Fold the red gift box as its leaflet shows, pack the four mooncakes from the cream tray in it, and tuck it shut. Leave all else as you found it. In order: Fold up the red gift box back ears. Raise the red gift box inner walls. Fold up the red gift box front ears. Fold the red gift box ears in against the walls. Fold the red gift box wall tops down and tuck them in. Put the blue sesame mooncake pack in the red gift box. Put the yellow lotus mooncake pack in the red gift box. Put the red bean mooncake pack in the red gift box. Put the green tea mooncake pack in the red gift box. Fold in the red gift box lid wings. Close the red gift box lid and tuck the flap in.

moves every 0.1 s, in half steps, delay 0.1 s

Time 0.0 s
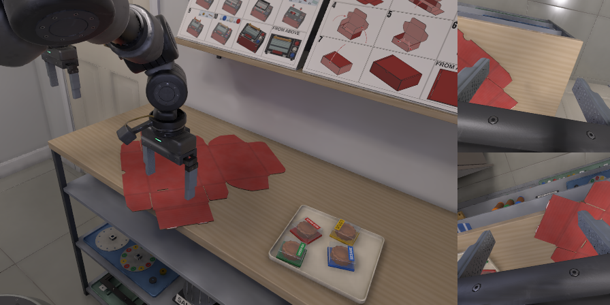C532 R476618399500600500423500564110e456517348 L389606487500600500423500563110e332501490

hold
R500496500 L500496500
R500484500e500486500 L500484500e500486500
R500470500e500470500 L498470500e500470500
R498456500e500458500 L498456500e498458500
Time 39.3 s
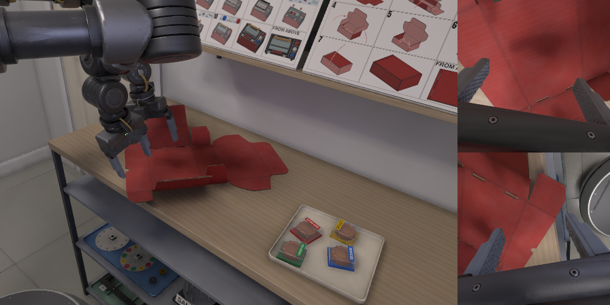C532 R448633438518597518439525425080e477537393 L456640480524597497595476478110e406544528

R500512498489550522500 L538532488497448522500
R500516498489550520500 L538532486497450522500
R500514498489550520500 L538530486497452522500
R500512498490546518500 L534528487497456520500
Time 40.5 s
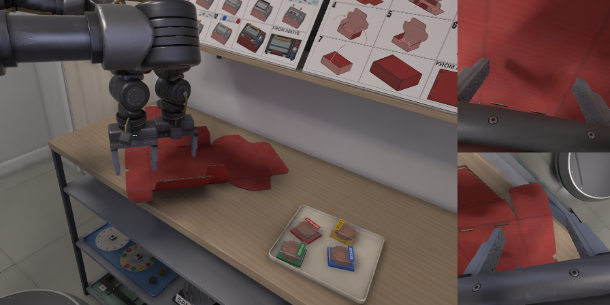C532 R449637437501600500405501469080e477540393 L468650476500600500595500532110e419555501

hold
hold
hold
R500508492501476494465 L467486511503526495460
R500514484503454486500 L433474522509552490460
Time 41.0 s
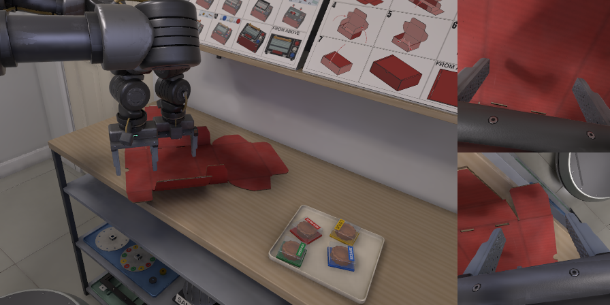C532 R449637437501600500405501469080e478540392 L467650476500600500595500531110e419555501

R496514481504446481500 L419468531509562486460
R498514483503444480500 L419470533509562488500e461462581
R502516484503444480500 L426476538511564488460e458460576
R504518484504444482500 L434486544511562488465
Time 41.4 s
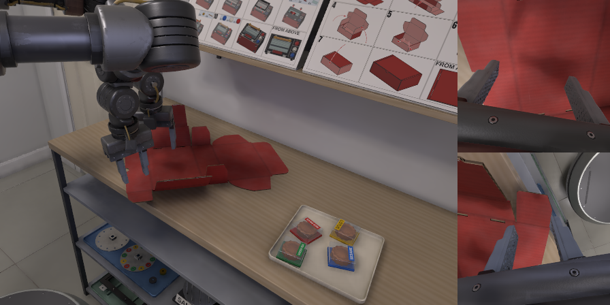C532 R449640434512599505424512436045e477541393 L452644481511599505599490490080e411548520

R505520487504444482500 L438494556511562488500
R506520491503446480500 L443500563509562488500
R506520493503444480500e501514494 L443504571509564488500
R505520495503444480500e507518485 L448508574509564488500
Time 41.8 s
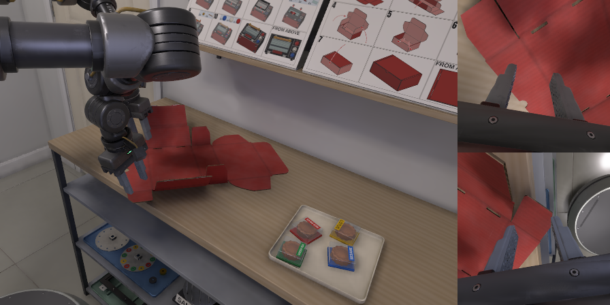C532 R450644431521597514457522412045e477544392 L439642492522597505583484447045e399543536

R510520494504444481500e510526467 L460520569511564488500
R512522494504444481500 L474534562511562486500
R513522497504444481500e517544434 L490544551509558488500
R511520498502448482500e516556420 L501548541509550490500
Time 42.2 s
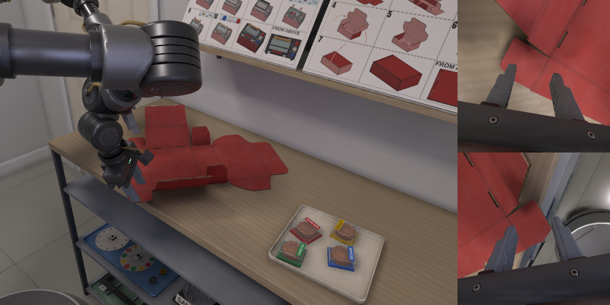C532 R452649430526593526500528404045e479549387 L430646507533595500549483415045e379546551

R507514497501466488500e509540443 L505532524506532493500
L503512507
L500500500500502498500
hold
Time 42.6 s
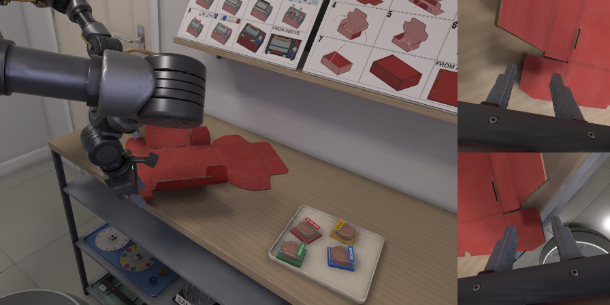C532 R453652430527590534526527407045e481556376 L431653512537593495526485405045e372551555

hold
hold
hold
R500500500
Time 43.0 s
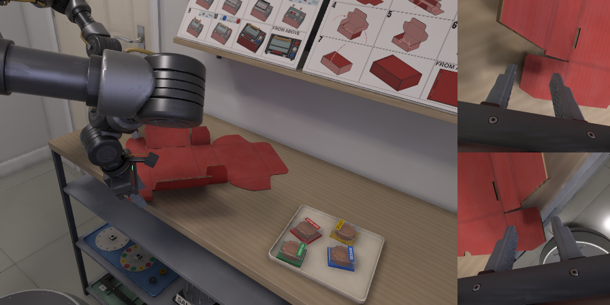C532 R453652430527590534526527407045e481556376 L430653512537593495526484405045e371551555

R498500502 L500500498
hold
hold
hold
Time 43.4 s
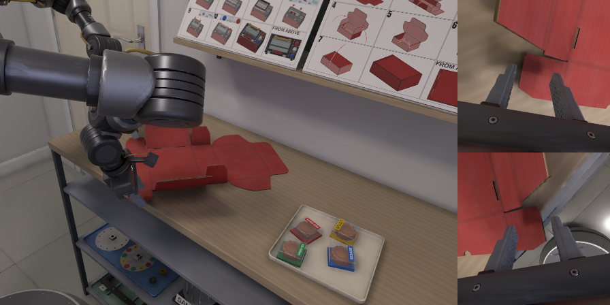C532 R453652430527590534526527407045e481557376 L431653512537593495526484405045e372551555

R502510502494500499500 L498510498492500498500
R501518504486500497500 L498520500486500497500
R501518506484500496500 L498520502484500496500
R500510508488500497500 L500512500489500495500
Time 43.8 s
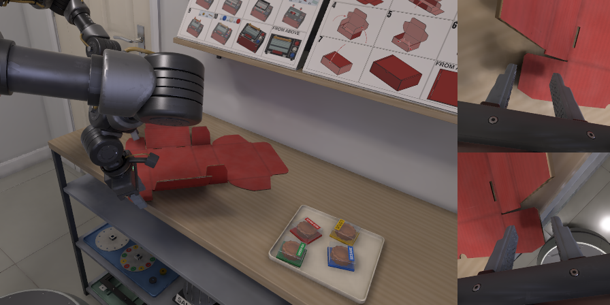C532 R453654430527591530526523406045e480557381 L430655512538592491526480406045e369553556

R498506510494500499500 L502506490
R495502513 L504502481498500500500
R495502511 L507500479
R498498510 L506498485e513496495
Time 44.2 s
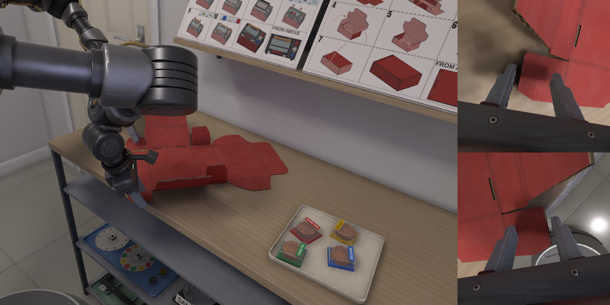C532 R453655433529592525526518405045e478557387 L431656510540591486526475407045e367556556

R498490510508500502500 L504486491
R495480511518500504500 L503474488496502499500
R495480511535500510500 L504476484479502495500
R495482511546500515500e525544337 L504482482461500489500
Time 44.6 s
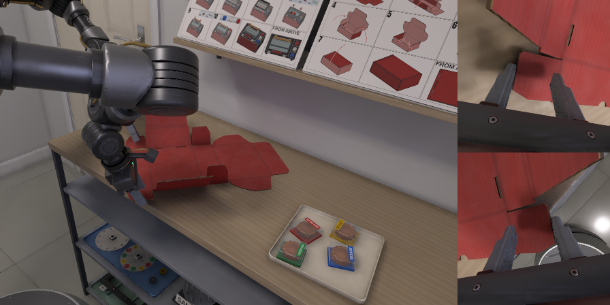C532 R452654434528591529526522406046e479557385 L431654509540591486526474407046e369554556

R499480514540500511500e512544357 L505482479463500490500
R497474524530500505500e502528418 L506476473473500492500
R491472539516500502500 L511476461
R489476549 L512478456494500499500
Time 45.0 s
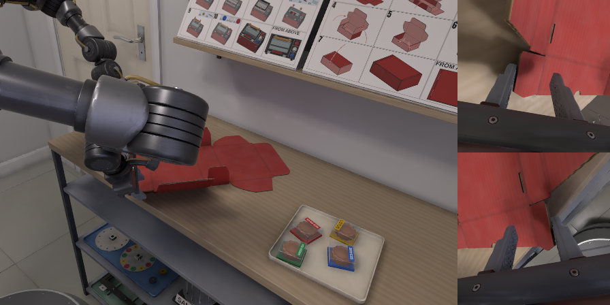C532 R451650437521583552524548415045e482564361 L432650504545583466524452415045e360556559

R486482552 L513482452
R486490550502500500500 L513492452
R487498546506500501500 L514500450496500499500
R485508546507500504500 L514508450492500498500e526518485
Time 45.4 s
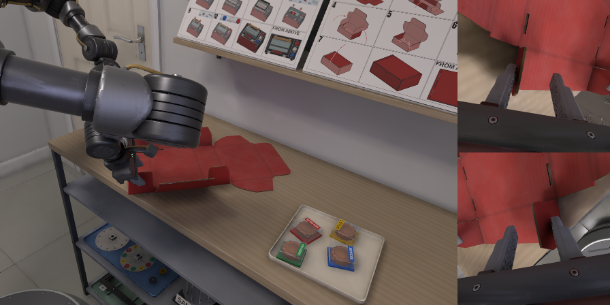C532 R449646448521581554524550417045e481562371 L435646495545582464523450416045e365556557

R486518542511500505500 L510518455488500497500e517524488
R489522539514500503500 L510524463489500495500
R494528525 L506528475493500496500
R496528516 L504528482496500499500
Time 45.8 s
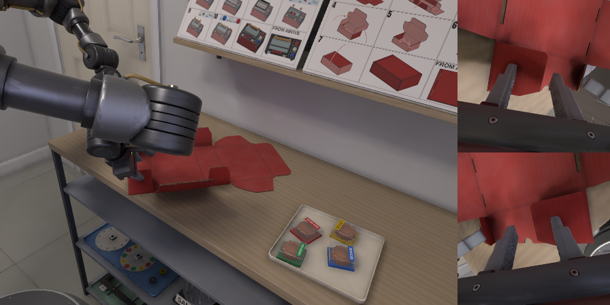C532 R446649457519578560522556420045e479569373 L438649486547578459522444420045e369561554

R498516508
R500500502e502496502 L500500498
R499480494496500499500e506476512 L499480504504502501500
R503458486490500498500e512452521 L497458514510500502500
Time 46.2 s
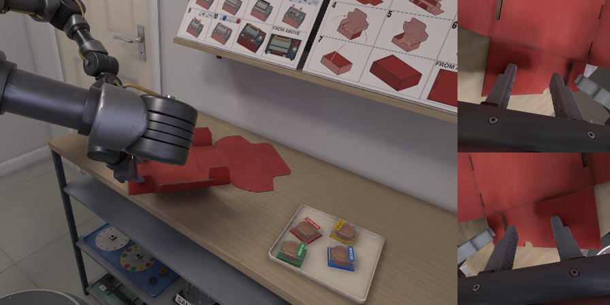C532 R446652458519577561522557421045e478571374 L438652484547577458522443421045e370564553

R508436467488500497500e516426518 L492438533514500503500
R512428447486502497535e519410515 L487426546513498505500
R510436449487512503500e508410528 L501434539510486510500
R507456463488526509500 L519454517504470517500
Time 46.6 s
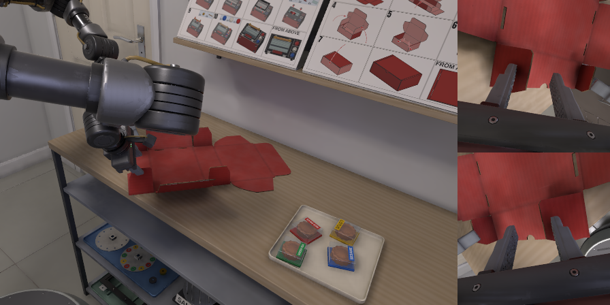C532 R447641452521581555523551417046e481558377 L437641490546582464524450416045e369553556

R505474477488540516500 L533472497501458521500
R506486485487548520500 L542482485499450522540
R503492488487550522500 L543492481499450522540
R499492487489552520500 L544500479499448524540e590474439
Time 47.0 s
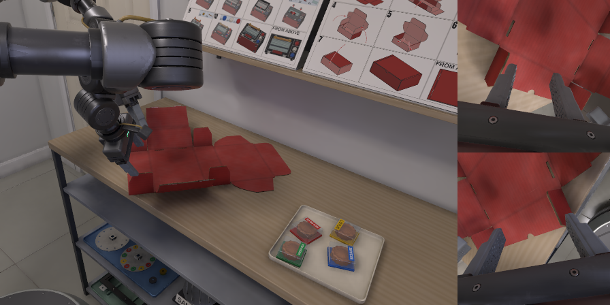C532 R448634446524587542496544410080e479545388 L442634491542588478552457426045e380544551

R499494487489552520500 L541510481499448524540
R500498490489552520500 L539518480499450522537
R501500494489550522500 L539526482499450522500
R501502496491550521500 L539528484497450522500
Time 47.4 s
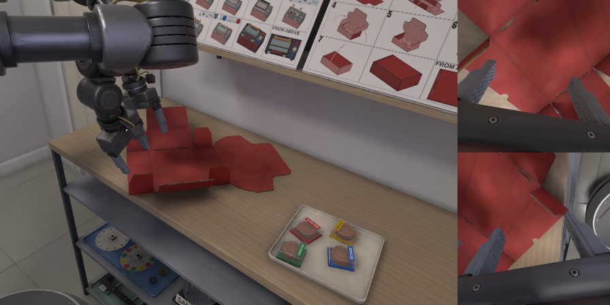C532 R448633444523594526457534417080e476540395 L451636487532594490582467452102e397542538

R501506496491550521500e498496508 L537532484497450522500
R499510496491550521500 L537532484499450522500
R500512498489550522500 L537532484499450522500
R500514498491550522500 L539530484499450522500
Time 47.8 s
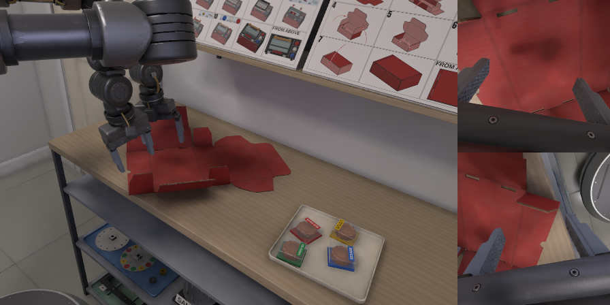C532 R448634443516598512425520437080e476539397 L459642483518598498597482486110e409547524

R500512498491550521500 L536532486499450522500
R500512498492548519500 L534528485499454520500
R500508498493532513500 L523518491499470512500
hold
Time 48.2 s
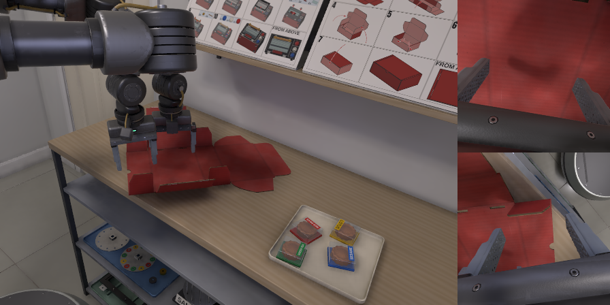C532 R448637443503600502405503468080e476544396 L467649480501600500598499522110e418553506

hold
hold
hold
hold
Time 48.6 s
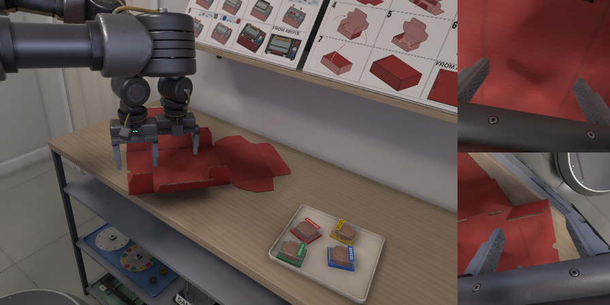C532 R448637443501600500404500473080e476544395 L468650480500600500596500527110e419554503

R508518492 L505516495
R515536487 L508532494
R512552491 L508540492
R505554497 L508538492
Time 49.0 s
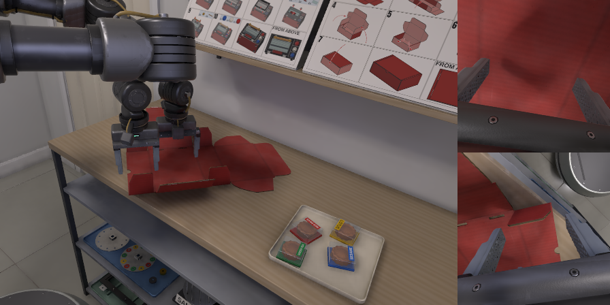C532 R449641442500600500404500473080e477547394 L469653479500600500596500527110e419557501

R500538500 L505530495
L500524498
R507500504e502490498 L498522502
R518498504 L498530502
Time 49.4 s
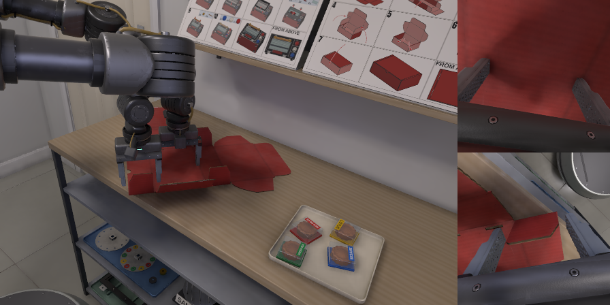C532 R450649441500600500404500473080e476553394 L470659478500600500596500527110e419561496

R525494508 L498532502
R527490508
R530484511
R539478511
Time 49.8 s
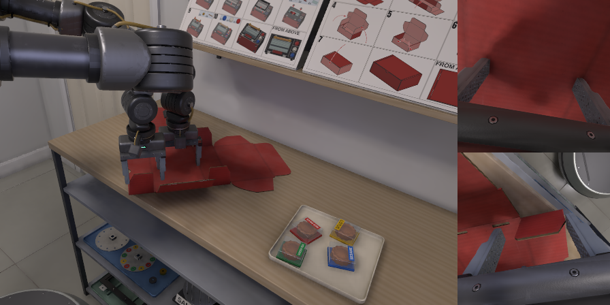C532 R453647442500600500404500473081e476550393 L470659478500600500596500527110e420562495

R548478515
R557480519
R564488523
R568498524
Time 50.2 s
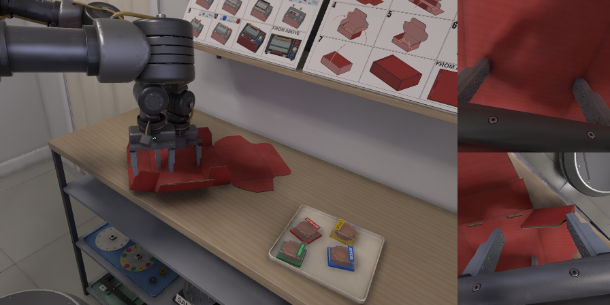C532 R459641444499600500404499472081e477546393 L470659478500600500596500527110e420562494

R568510524
R567520522
R561530518
R554536516
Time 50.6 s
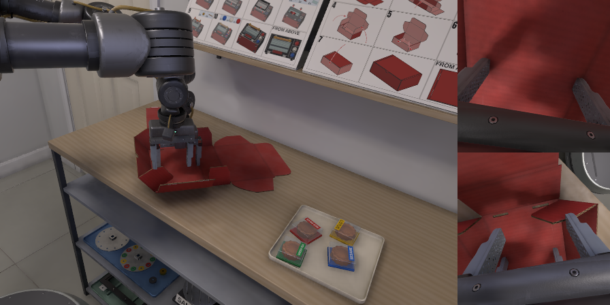C532 R471639449498600500404498473080e476544394 L470659478500600500596500527110e420562495

R542536514
R530530511
R517524506
R507518504
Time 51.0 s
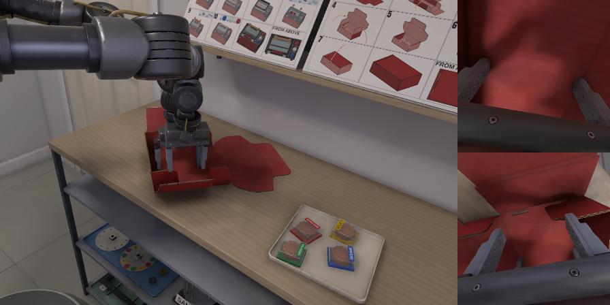C532 R480642451499600500404499473079e475547397 L470659478500600500596500527110e420562495

hold
hold
L498512502
L495488503500500500460
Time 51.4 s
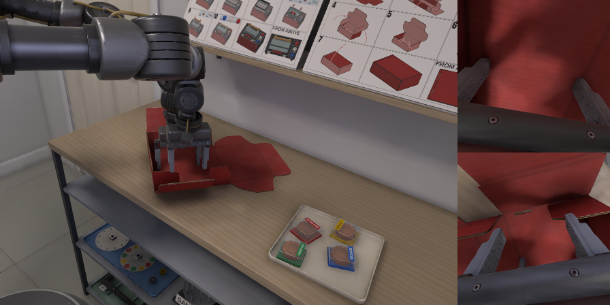C532 R481643451500600500404500473079e475547397 L470659478500600500596500527110e420562495

L491452504500500500460e497456538
L489412504500500498460
L480398499500500498470
L472404498e489428547
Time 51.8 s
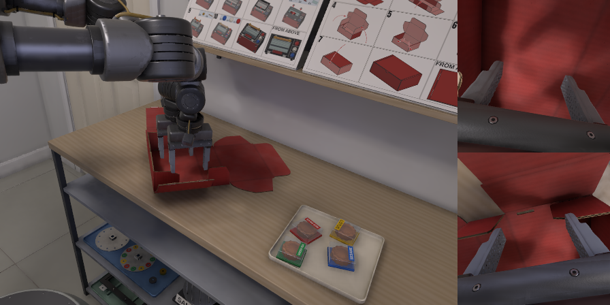C532 R481643452499600500404499473079e475547397 L468647478501600500596499527070e419554502

L446436492500500500500e484440550
L420470482e476464552
L407496477500500500500
L417514479
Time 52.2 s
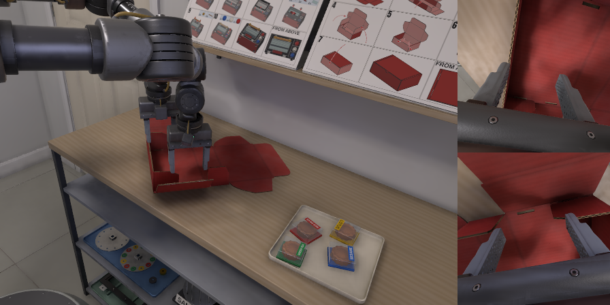C532 R481643452499600500404499473080e475547397 L456635476502600501596498527062e415542513

L446540486
L481558494
L502570500500500500500
L510574502500500500468
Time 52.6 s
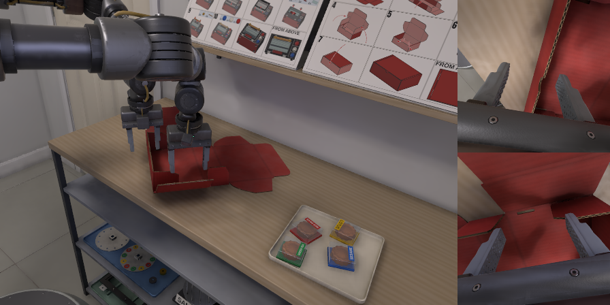C532 R481643452500600500404500473080e475547397 L447644473502600501596498527062e413548517

L513572505
L516562504
L510538502500500498500
hold
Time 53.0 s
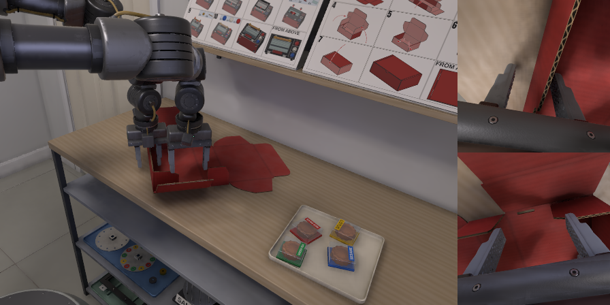C532 R481643452499600500404500473080e475547397 L449658474502600501596498527039e413558513

hold
L500500500500500500470
hold
hold
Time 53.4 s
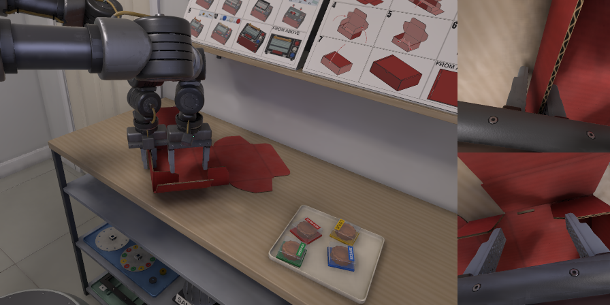C532 R481643452500600500404500473080e475547397 L449658474502600501596497527009e413559513

hold
hold
hold
hold
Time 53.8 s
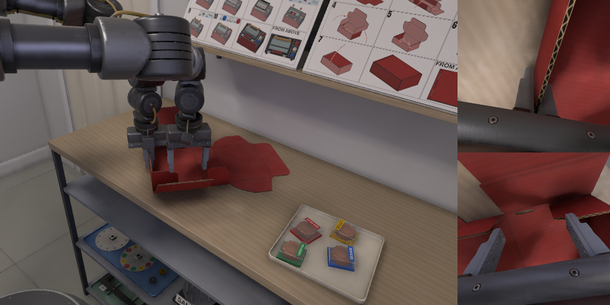C532 R480643452499600500404499473080e475547398 L449658474501600501596499527003e413559513

L503500503
L505502503
hold
hold
hold
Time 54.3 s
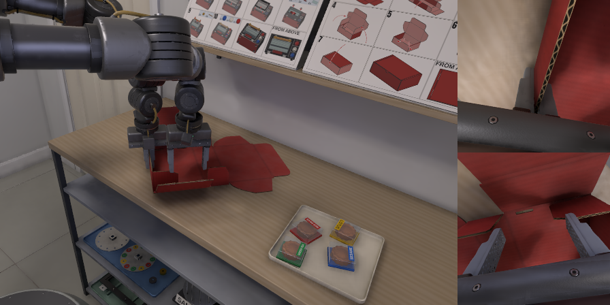C532 R480643452499600500404499473080e475547398 L449658474501600501596499527003e413559513

R501482496502500492514 L501508504501500496500
R506456493503500488500 L499514504
R538454505504500484500e506460493 L495522503
R575474515503502486500e496474509 L496528501e501510494
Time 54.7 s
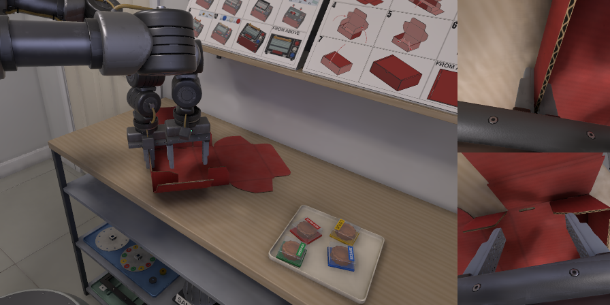C532 R481637451504600501404504473087e476544395 L449658474503600501596496526003e413559513

R593496523503502486500 Le502512492
R593512523503500488500 L497530503
R568538518502500492500
R537560510
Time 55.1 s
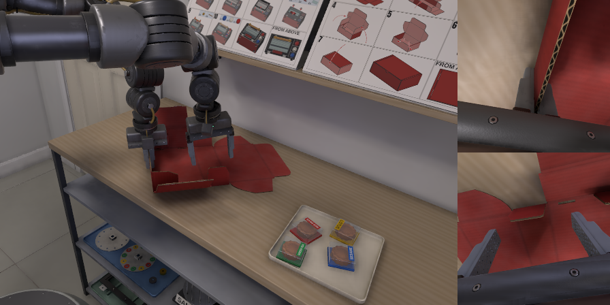C532 R499637455513599504404514474094e474541399 L449658474504600501596496526003e413559513

R513570505
R502562502500500500486
R488536497
R477510495
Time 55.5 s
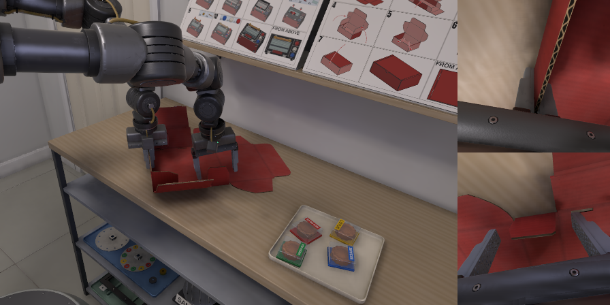C532 R500649455514599504404514474092e471551403 L449658474504600501596496526003e413559513

R475492494
R470488495499500504500
R464486494498500510500
R459486493497498514500
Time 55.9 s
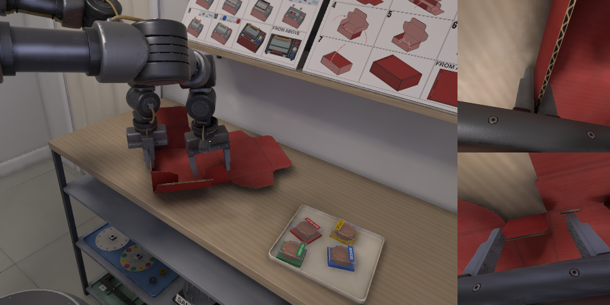C532 R496645454515599504405516475082e474549399 L449658474504600501596496526003e413559513

R452488493494498517500
R446494492494498519500e502490500
R444500493493498521500e498490500
R445506491493500521500
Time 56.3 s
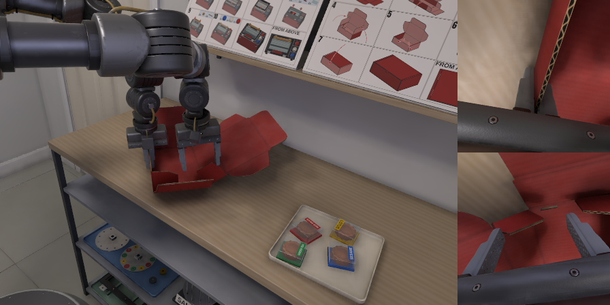C532 R488640452509600503404509474082e475545397 L449658474504600501596496526003e413559513

R448514492494500517500 L497530503499500504500
R453522491496498516500
R459528491
R467532490
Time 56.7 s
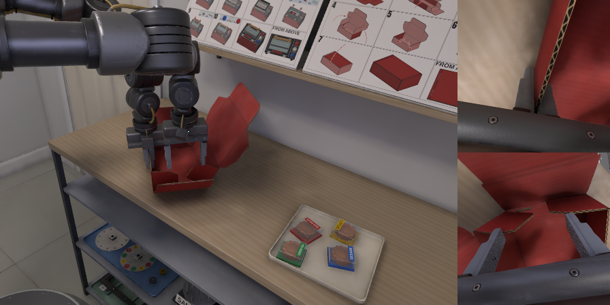C532 R478640450502600501404503474080e476544396 L449658474504600501596496526003e413559513

R481540496
R492544498
hold
R506538499496500509500
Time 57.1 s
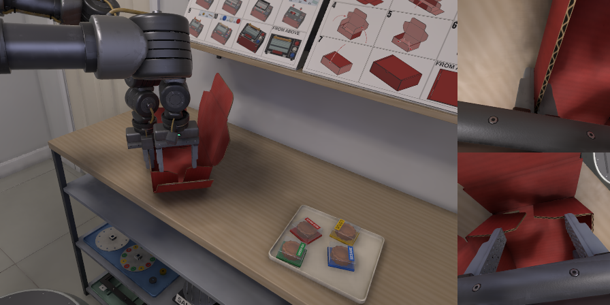C532 R474641450503600502404503474078e476546395 L449658474505600502596495526003e413559513

hold
hold
hold
R501536496498500510488
R497536495
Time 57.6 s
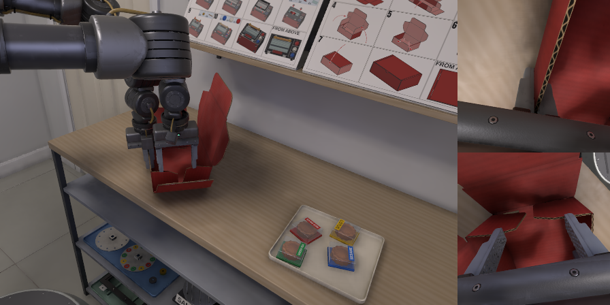C532 R473641450503600501403503474078e476546395 L449658474505600502596495526003e413559513

R495536495
R501534496496500507500
hold
hold
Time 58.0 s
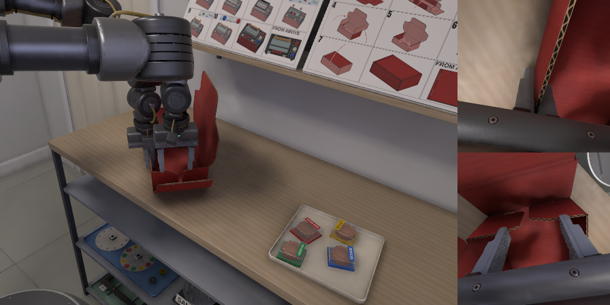C532 R472642449499600500403499474065e476547395 L449658474503600501596497526003e413559513

R502532498500500502497 L497518503500500502527
R500532498 L499502504
L499470504
L499434504500504498500
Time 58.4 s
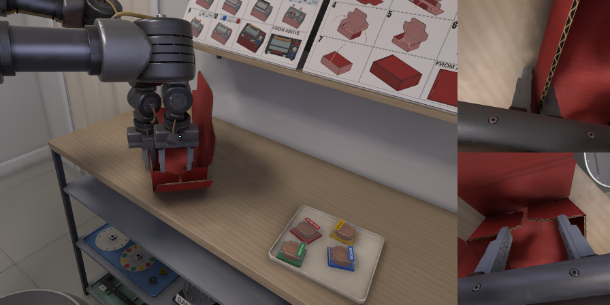C532 R472642449497600500403498474061e476547395 L449658474502600501597498526015e413559513

R501528496 L500408508508522492500
L499406514513540487540e500412518
L488422532516550485540e489418530
L476440552518554486536e473434545
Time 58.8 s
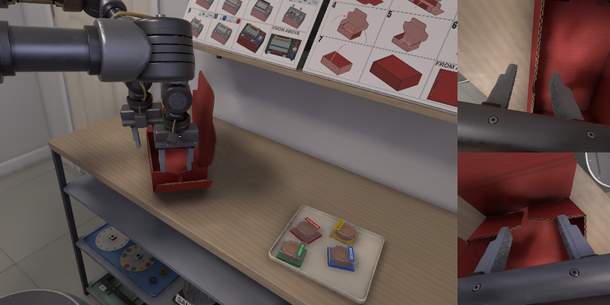C532 R472642449498600500403498474061e476547395 L448639477510599506599489506051e413545517

L465462572518552484500e457458564
L458478587518552484500
L456490594518552484500
L459496597518552484500
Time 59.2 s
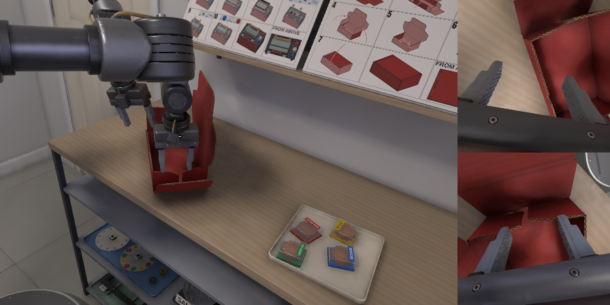C532 R472642449498600500403498474061e476547395 L439631492526596512592479466080e404535530

L465504597518552486500
L469512598518552486500
L473518600518554484500e347536594
L475520601518554484500e332540578
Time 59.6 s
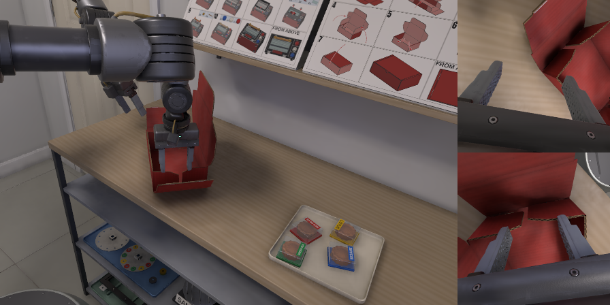C532 R472642449498600500403498474061e476547395 L431631512542590512570476432080e381537550

L477520599518552484500e332538560
L484520597518552484500e347532541
L507524588516544485500e397528519
L538530576511534488500e460522505
